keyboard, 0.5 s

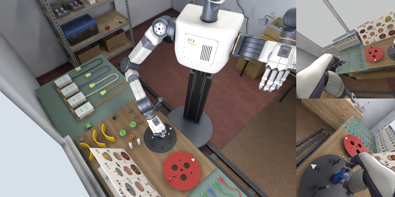R -3 1088 531, 0 100 0, 63 0 -78, 17, tips 15 31 124, 24 63 125, 6 62 125, -10 42 56, -22 42 51. L 422 609 523, 0 100 0, 46 0 89, 96, tips 15 12 123, 21 -106 124, 4 -106 125, -13 -107 122, -28 -104 102. Base. Camera 1177, -5 81 58, 100 7 0

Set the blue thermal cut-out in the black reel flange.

R> a1 f5 s2 i1 x15
